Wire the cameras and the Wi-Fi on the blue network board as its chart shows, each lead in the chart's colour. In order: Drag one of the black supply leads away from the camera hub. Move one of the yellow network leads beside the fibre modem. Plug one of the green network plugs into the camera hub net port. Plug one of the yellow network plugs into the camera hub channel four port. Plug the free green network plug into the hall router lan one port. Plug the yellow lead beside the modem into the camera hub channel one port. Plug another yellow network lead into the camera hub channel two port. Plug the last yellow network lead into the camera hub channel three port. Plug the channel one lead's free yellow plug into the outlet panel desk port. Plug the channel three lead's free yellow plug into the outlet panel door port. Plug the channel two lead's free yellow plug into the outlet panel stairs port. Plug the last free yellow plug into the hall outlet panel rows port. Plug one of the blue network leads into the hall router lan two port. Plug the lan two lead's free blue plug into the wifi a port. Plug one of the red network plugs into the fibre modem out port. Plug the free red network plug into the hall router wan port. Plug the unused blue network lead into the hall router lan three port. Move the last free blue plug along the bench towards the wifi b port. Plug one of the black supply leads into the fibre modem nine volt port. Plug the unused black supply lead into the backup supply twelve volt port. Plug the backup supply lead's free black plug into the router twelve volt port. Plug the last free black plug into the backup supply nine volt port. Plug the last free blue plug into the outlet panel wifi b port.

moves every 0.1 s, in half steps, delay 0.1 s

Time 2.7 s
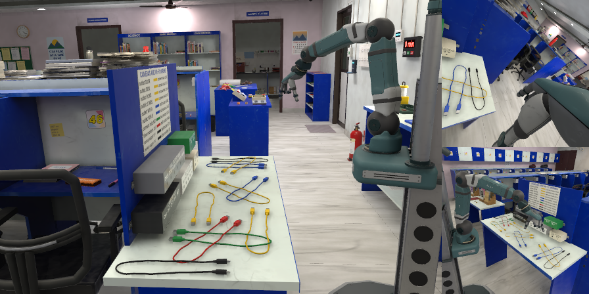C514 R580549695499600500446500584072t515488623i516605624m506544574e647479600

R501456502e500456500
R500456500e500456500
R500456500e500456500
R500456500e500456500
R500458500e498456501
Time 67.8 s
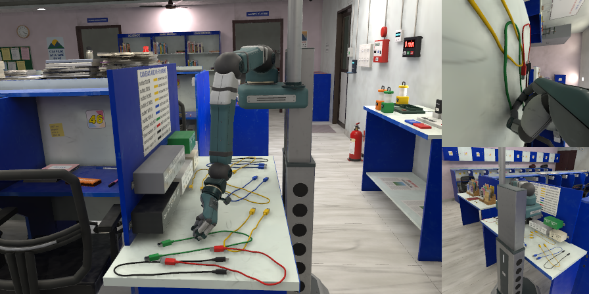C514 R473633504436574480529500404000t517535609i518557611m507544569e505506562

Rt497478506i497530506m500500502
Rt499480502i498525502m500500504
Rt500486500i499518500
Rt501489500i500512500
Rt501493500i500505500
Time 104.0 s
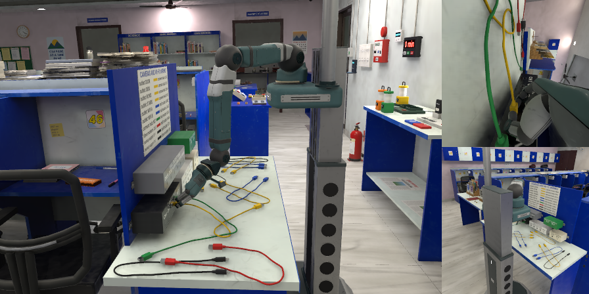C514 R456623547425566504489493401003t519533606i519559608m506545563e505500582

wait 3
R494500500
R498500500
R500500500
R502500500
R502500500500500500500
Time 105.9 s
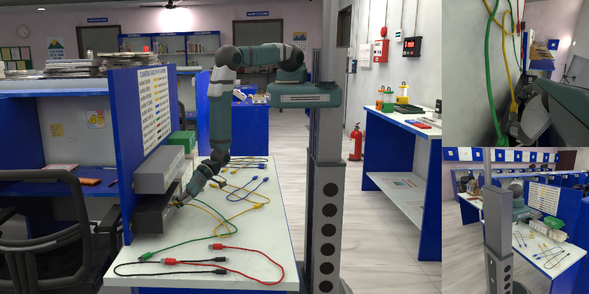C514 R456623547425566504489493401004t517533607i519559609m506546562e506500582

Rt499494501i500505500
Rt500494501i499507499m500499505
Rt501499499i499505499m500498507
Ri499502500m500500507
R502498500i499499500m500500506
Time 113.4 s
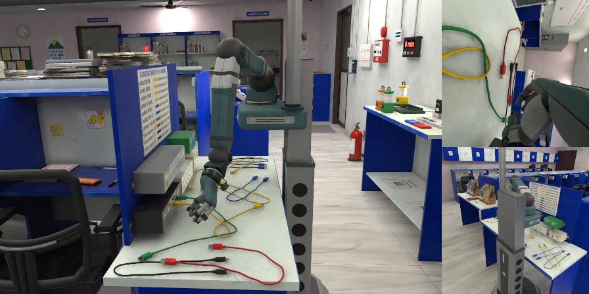C514 R468616499430567475534502406017t517524606i517570608m506544574e506495567

R412502409506504501500
R417520421502506502500
R425536440496508500500
R446540466492508499500
R468532485490508497500
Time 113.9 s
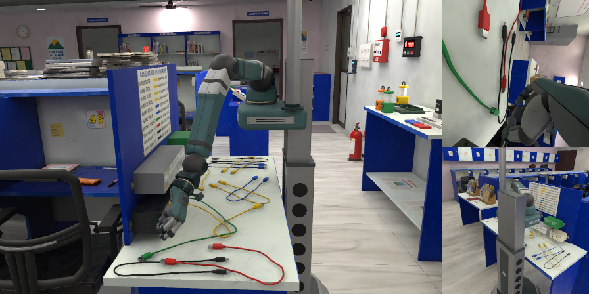C514 R447620480428567481529504404018t517524606i517570608m506544574e500514566

R488518497
hold
hold
hold
R500500500
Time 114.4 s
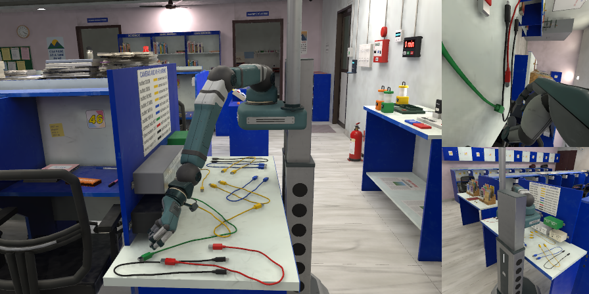C514 R444623479428567480527500404018t517524606i517570608m506544574e499517566

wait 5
R498498502500500500500
hold
hold
R500500500
hold
R496504500t500501500i500498499
R490508499500502500500t501504499i501495498m500500499
R484516498t500502499i500498499m499500500
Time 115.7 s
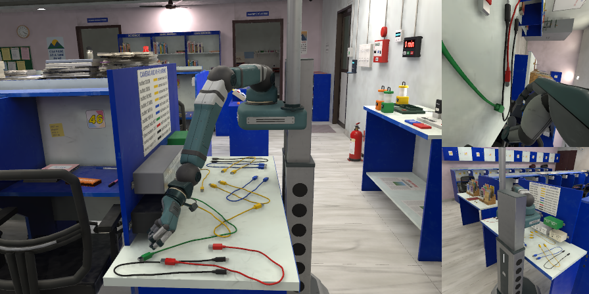C514 R444624479428567481526500404017t517524606i517569608m506544574e499518566

R483524496500502500500t500504499i500496499m500500498
R490530497t500499501i500501501m500500501
R496532498t500499501
R500530500
R500524502
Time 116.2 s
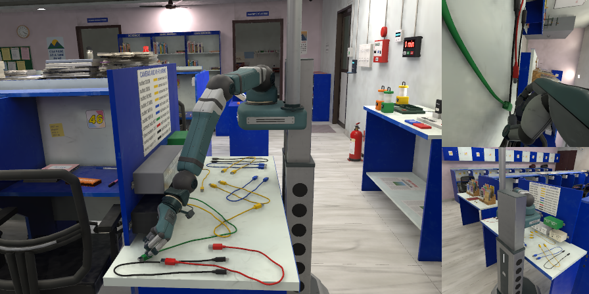C514 R441630479428567481525500403014t517526606i517567607m506544574e498527566

R500516502
hold
hold
R502500500
hold
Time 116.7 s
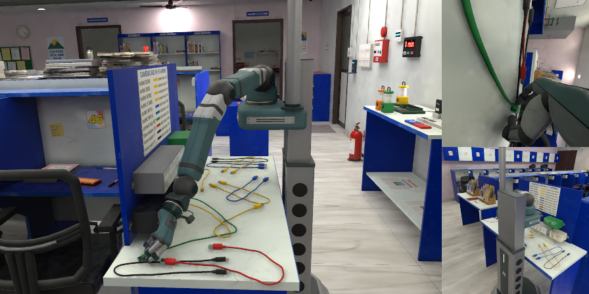C514 R441633479428567481525500403015t517526606i517568608m506544574e498529567

hold
Rt500505500i500495500
hold
Ri501495500
Ri501495500
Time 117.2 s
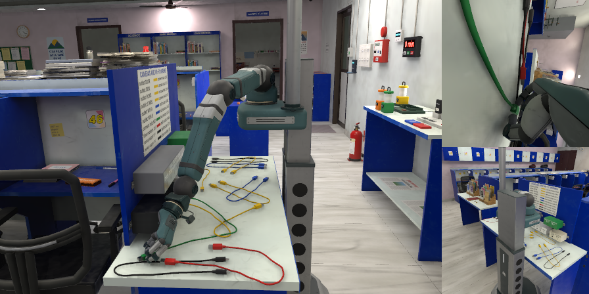C514 R441633479428567481525500403009t517530607i518564608m506544574e498529566

Ri501495500
Rt501502500i501495500
Rt501503500i501494500
Rt500502499i500496498
Rt501509495i502490494m500500497
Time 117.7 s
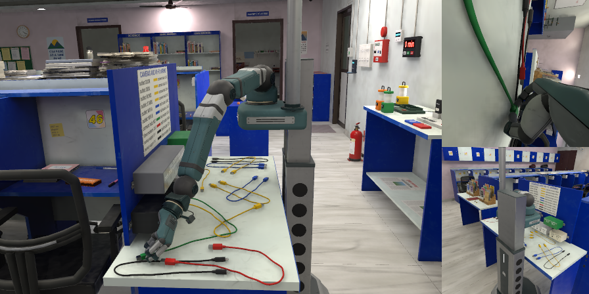C514 R441633479428567481525500403005t518532607i518561609m506544574e498529566

Rt501516492i503484490
Rt502516492i504483490m500500497
Rm500500497
R498500500t502516492m500500497
R498492500t502516491i504482489m500500497
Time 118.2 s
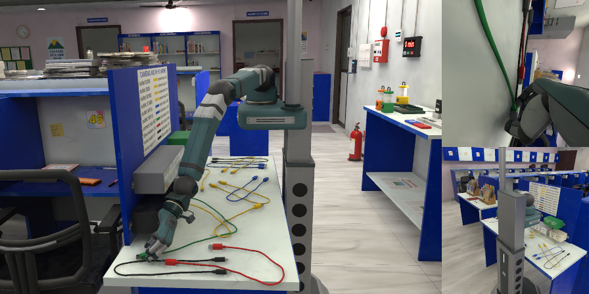C514 R441633479428567481525500403003t518534606i518559609m506544570e498529566

R498480500m500500497
R498460500
R500448500i504482488m500500497
R500454500
R498468500t501517490m500500497
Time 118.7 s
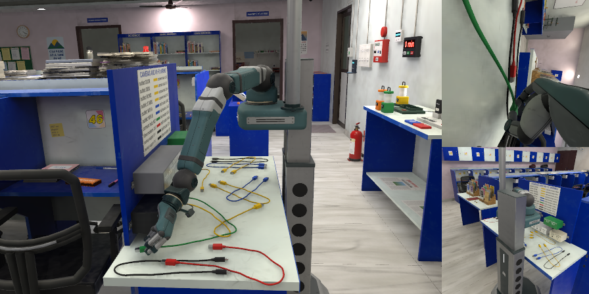C514 R441625479428567481525500403003t519534606i518559609m506544565e498520566

R498484502
hold
Rm500501499
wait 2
R500492500e500494500
R500482500e500482500
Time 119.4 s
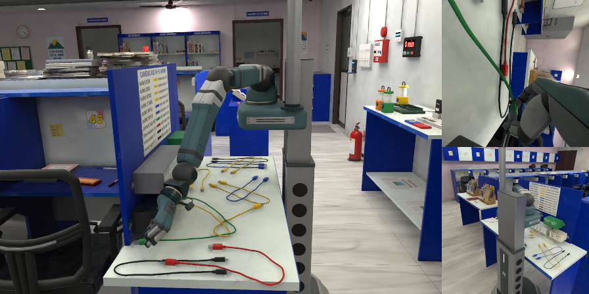C514 R441622479428567481525500403003t519534606i518559609m506545563e498517566

R500468500e500468500
R500456500e500458500
R500446500e500448500
R500444500e500444500
R500446500e500446500
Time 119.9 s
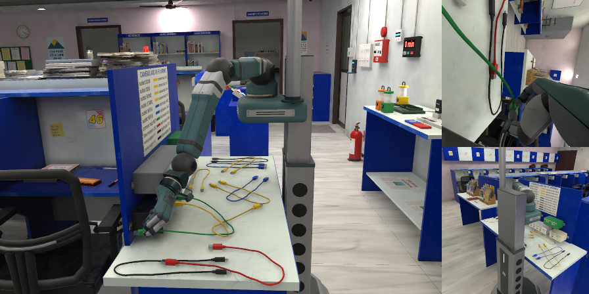C514 R441611479428567481525500403003t519534606i518559609m506545563e498506566

R500450502e500450500
R500452502e500452500
R500454500e500456500
R500462500e500462500
R500464500e500464500
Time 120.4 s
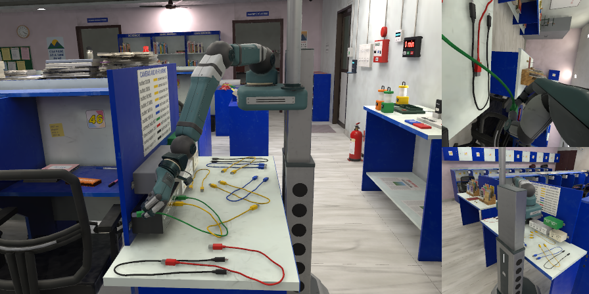C514 R441599479428567481525500403003t519534606i518559609m506545563e498494566

R500462500e500462500
R500460500e500460500
R500456502e500456500
R500454502e500454500
R500456500e500458500
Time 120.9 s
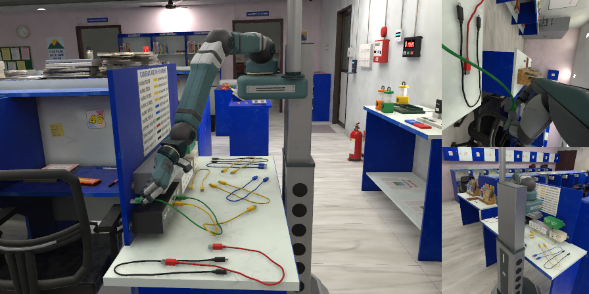C514 R441590479428567481525500403003t519534606i518559609m506545563e498486566

R500464500e500464500
R500476500e498476498
R500488500
hold
hold
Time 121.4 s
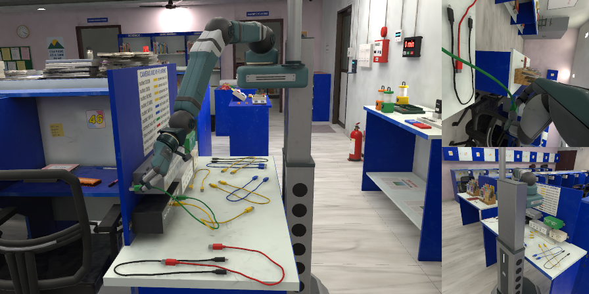C514 R441582479428567481525500403003t519534606i518559609m506545563e498478566

R500496500
hold
hold
R510502515506500497500
R522508534513498495500
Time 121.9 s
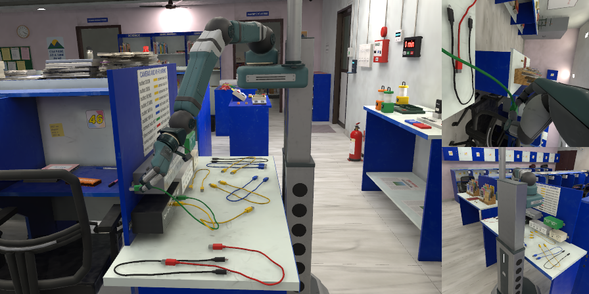C514 R441582479428567481525500403003t519534606i518559609m506545563e498478566

R539516560523496489500
R553524583533496486500
R563528596538494484500
R568530603542492481500
R570532607544492481500
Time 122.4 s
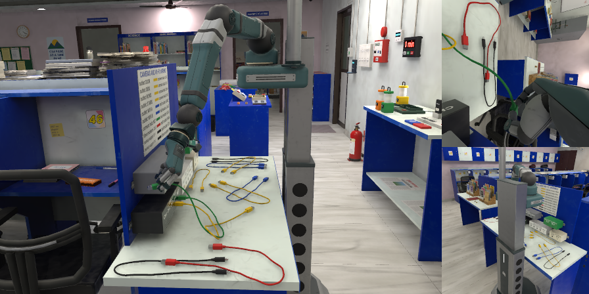C514 R454588498436577497530521407003t519534606i518559609m506545563e500464567

R566532609540492482500
R556536611529496487500
R545540614513500495500
R533546619494506503500
R523548622479512510500
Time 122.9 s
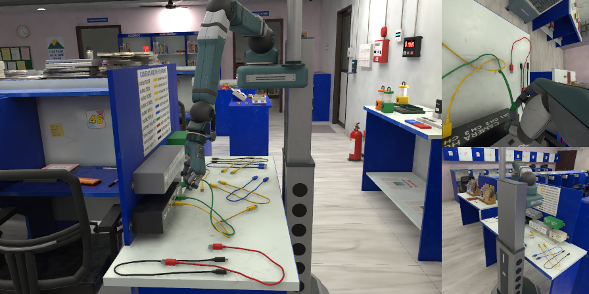C514 R469598527443581513537539415003t519534606i518559609m506545563e499459569

R518544627470514517500
R514540627468516520500
R512538627468516522500
R512540627468518522500
R509550620470520521500
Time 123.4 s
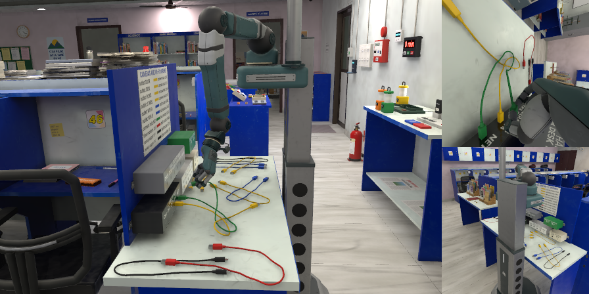C514 R473608558432574500520519404003t519534606i518559609m506545563e489477572

R506558608474520521500
R493556585482518518500
R480544560487516513500
R473528533493512507500
R475514515498508502500
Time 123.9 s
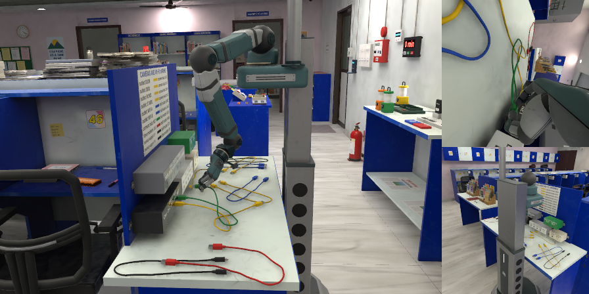C514 R472620580423563500502503400003t519534606i518559609m506545563e482503582

R484504504500504500500
hold
hold
hold
hold
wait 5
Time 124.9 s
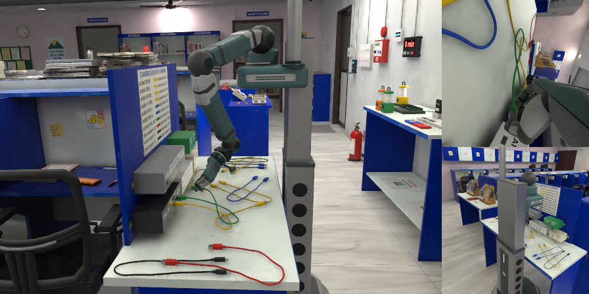C514 R469621581423563502500503400003t519534606i518559609m506545563e481503583

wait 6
R497502508500502500500
R496504519500504500500
R493508529500508500500
R490508533500510500500
R487506530500510502500
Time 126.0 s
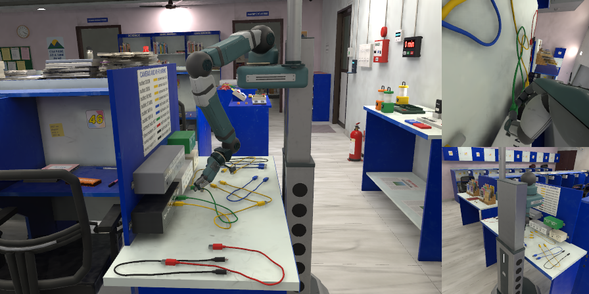C514 R468622586423563506495503400003t519534606i518559609m506545563e478505587

R486504520
R487502509500506500500
R486500504
R486498502500504500500
R486500504
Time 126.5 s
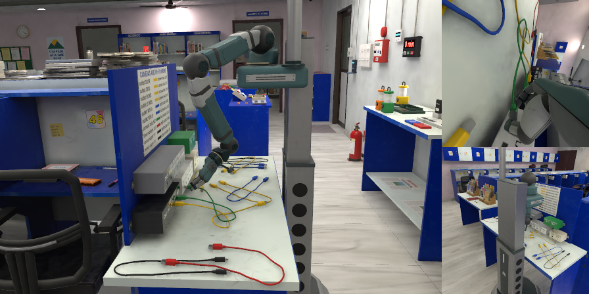C514 R464623589423563509490503401003t519534606i518559609m506545563e476505590

R490500503500502500500
R492500503500502500500
hold
hold
R498500502
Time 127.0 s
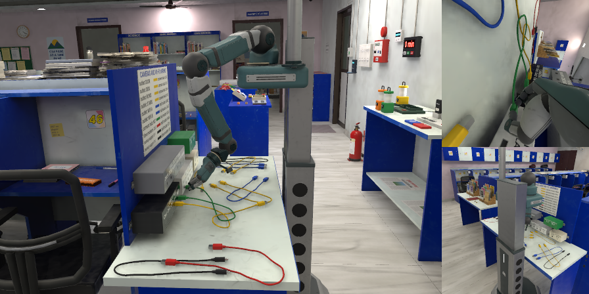C514 R463623589423563510489503401003t519534606i518559609m506545563e475505591

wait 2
Rt501519489i504480487
R496498504t501520488i504480486
R494498503500502500500
R490500503
R488500503500502500500
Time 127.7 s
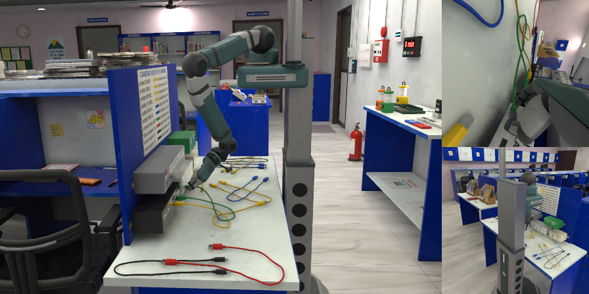C514 R463623589423563511489503401003t519534606i519559609m506545563e475505591

R484500504500502500500
R482500502500504500500
R480500502
R480502502
R482502502500504500500
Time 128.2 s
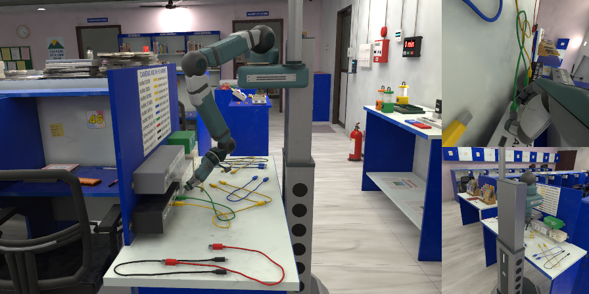C514 R461622589423563512487503401003t519535606i519560609m506545563e474504592

R486502502
hold
hold
hold
hold
hold
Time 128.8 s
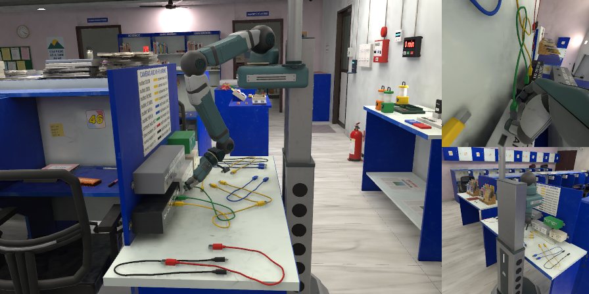C514 R460622590423563513486503401003t519535606i519560609m506545563e473504592

R496500500
R498500500500500500500
R502500502
R506500501500500500500
hold
R504500502500500500500
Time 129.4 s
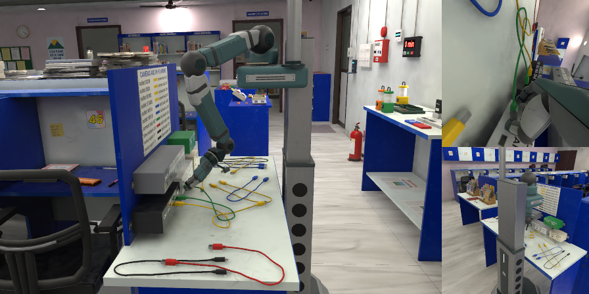C514 R460623590423563512487503401002t518535606i519560609m506545563e474504592

hold
hold
hold
R500500500
hold
hold
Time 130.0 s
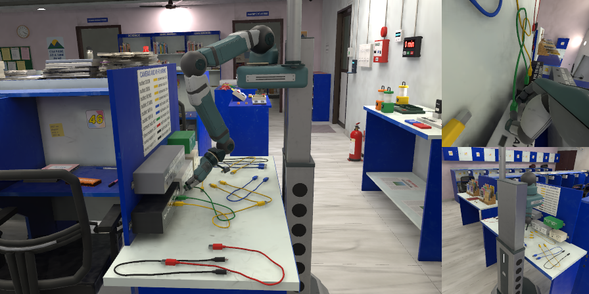C514 R460623589423563512487503401002t518535606i519560609m506545563e474504592

hold
Rt501512494i502486492
Rt500502499i500497499
Rt500498500i500502500
Rt500496501i500504500
Rt500494501i500507499m500500502
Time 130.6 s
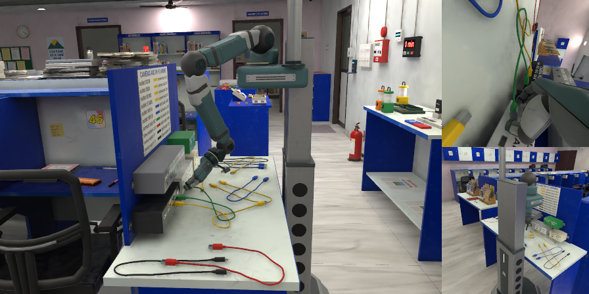C514 R460623589423563512487503401005t518533606i518561610m506545563e474504592

Rt500494501i500505499m500499506
Rt500498500i500502499m500498507
Rt500500499i500499499m500499507
R504496502m500500506
R510490501500498500500
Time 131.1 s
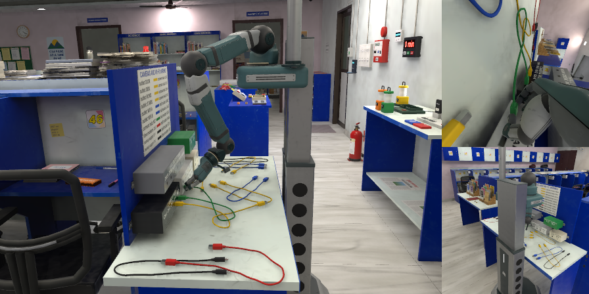C514 R460623589423563512487503401011t518529607i518566608m506543570e474504592

R520480500500496500500
R532470499500494500500m500500501
R544464495500492500500
R550462495500490500500
R546468497500490500500
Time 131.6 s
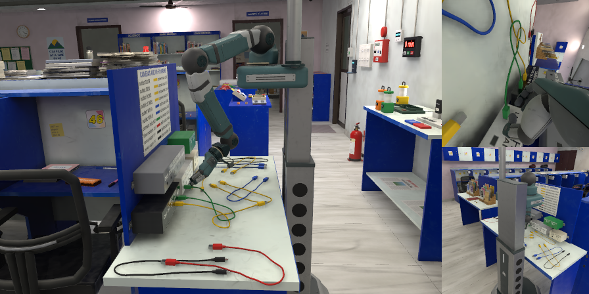C514 R468616589423563508492503400010t518529606i518565608m506543574e476500587

R536476498500492500500
R522486498500494500500
R510494499
hold
hold
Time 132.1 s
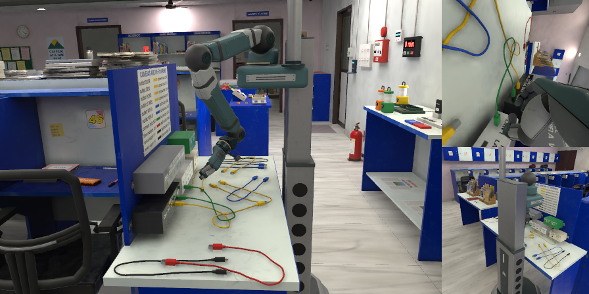C514 R474611588423563504498503400010t518529606i518565608m506543574e479498584

hold
B494500500
B483500502
B467500504
B454500506
B444500508
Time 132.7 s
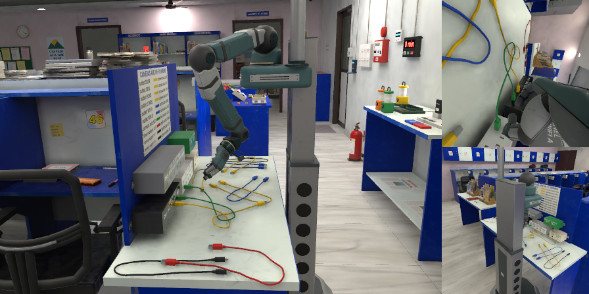C514 R483612587423563503498503400010t518529606i518565608m506543574e491498582

B439499509
B437499509
B439499507
B446500506
B457500505
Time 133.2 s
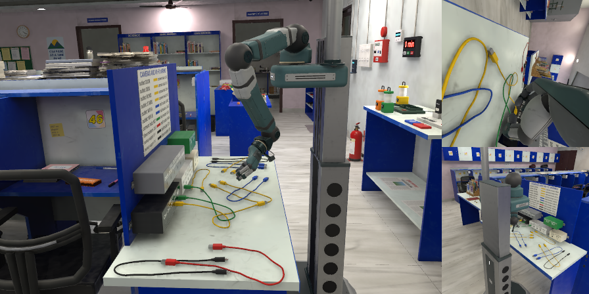C514 R516611582422563501501503400010t518529606i518565608m506543574e523498577

B471500504
B485500502
hold
hold
hold
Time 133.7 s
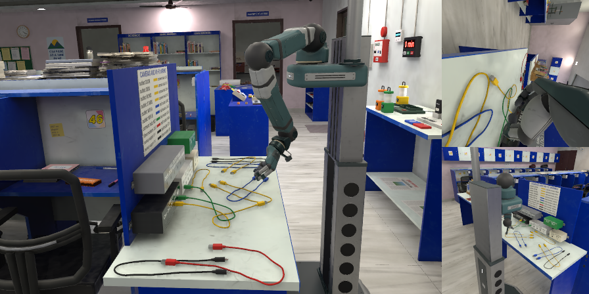C514 R527611580422563500502503400010t518529606i518565608m506543574e531498576

hold
hold
hold
hold
R491496517498508496500t499495501i499505500
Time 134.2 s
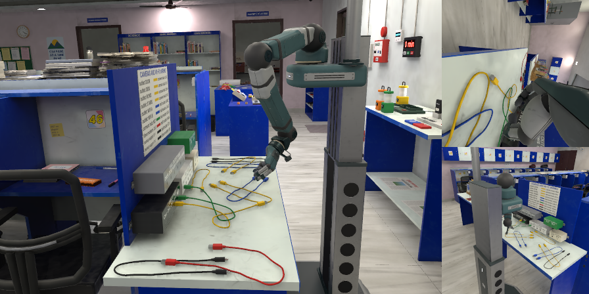C514 R527611580422563500502503400010t518529606i518565608m506543574e531498576

R481492539497520492500
R465486572495536486500t499496500
R450482599491552481500
R442480616489562479500
R438482626487568479500
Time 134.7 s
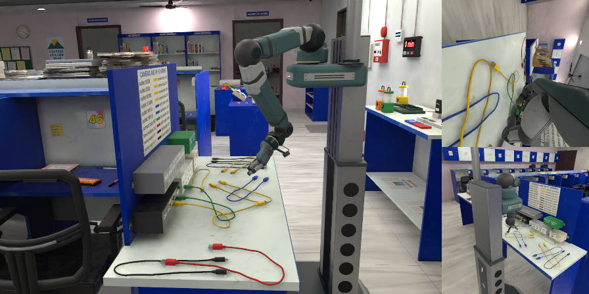C514 R519609597433572518473499404017t517524606i517570608m506543574e517492594

R436486630485570481500
R435490633483570481500
R435494635483570483500
R435500635481568485500
R437510634481564485500
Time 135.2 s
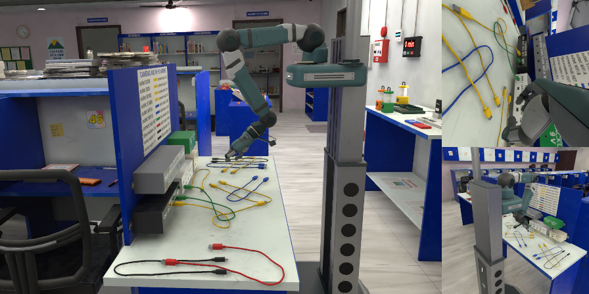C514 R506607626461584537426496433018t517524606i517570608m506543574e506482623

R437520634481562487500
R440534630481556489500
R442546626481552491500
R447556614482546493500
R455558601484540495500
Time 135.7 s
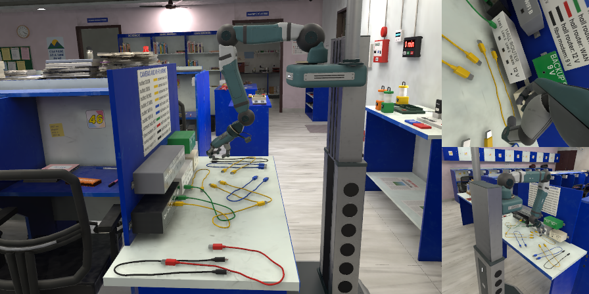C514 R491614658491594534402498479018t517524606i517570608m506543574e508477654

R467550578488530497500
R477534552494518498500
R490516525498508498500
R497506508
R500500502
